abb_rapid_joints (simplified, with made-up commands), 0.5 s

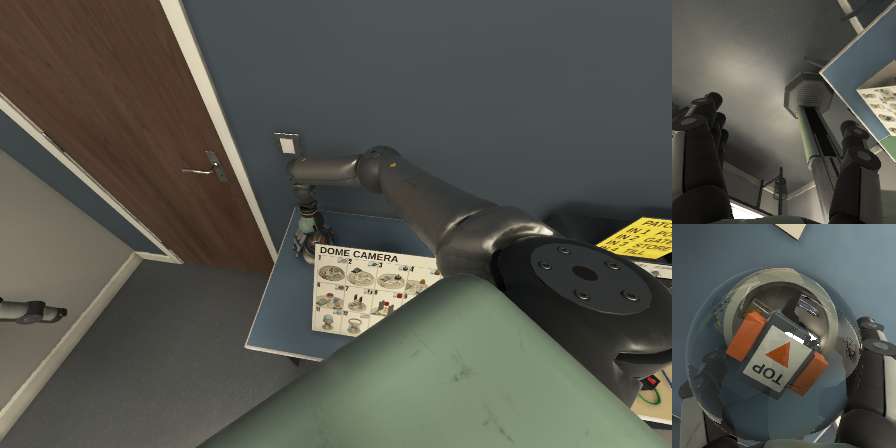R joints 75 19 -108 48 -74 13 35, 571 -221 32, -23 3 -97, 8 100 1, 112, tips 0 -68 145, 23 82 143, 0 62 147, -23 77 145. L joints 162 53 -133 128 -84 42 -118, 381 301 467, 0 0 -100, 0 -100 0, 126, tips 0 76 145, 23 -74 147, 0 -74 147, -23 -74 147. Torso joints 858. Base. Camera 120 -38 757, 53 -32 -78, -52 -86 0
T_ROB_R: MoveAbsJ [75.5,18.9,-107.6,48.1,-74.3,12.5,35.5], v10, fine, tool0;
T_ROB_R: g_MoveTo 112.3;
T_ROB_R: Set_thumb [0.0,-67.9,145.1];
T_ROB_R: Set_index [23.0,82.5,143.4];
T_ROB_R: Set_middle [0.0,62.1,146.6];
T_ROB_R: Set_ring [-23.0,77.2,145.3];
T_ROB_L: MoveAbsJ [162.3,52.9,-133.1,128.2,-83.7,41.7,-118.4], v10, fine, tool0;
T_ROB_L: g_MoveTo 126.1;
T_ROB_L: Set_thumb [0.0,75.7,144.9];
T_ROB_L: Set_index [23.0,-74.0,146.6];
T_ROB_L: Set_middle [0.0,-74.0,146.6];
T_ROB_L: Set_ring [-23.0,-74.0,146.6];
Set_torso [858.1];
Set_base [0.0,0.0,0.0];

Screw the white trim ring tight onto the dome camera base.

T_ROB_R: MoveAbsJ [73.8,23.3,-104.6,51.7,-72.2,11.7,50.9], v40, fine, tool0;
T_ROB_R: g_MoveTo 97.3;
T_ROB_R: Set_thumb [0.0,-42.2,148.5];
T_ROB_R: Set_index [23.0,81.3,144.0];
T_ROB_R: Set_middle [0.0,24.0,146.9];
T_ROB_R: Set_ring [-23.0,77.1,145.4];
T_ROB_L: MoveAbsJ [162.2,53.0,-133.2,128.3,-83.6,41.5,-118.3], v10, fine, tool0;
Set_torso [858.9];
Set_base [-0.1,0.1,0.0];
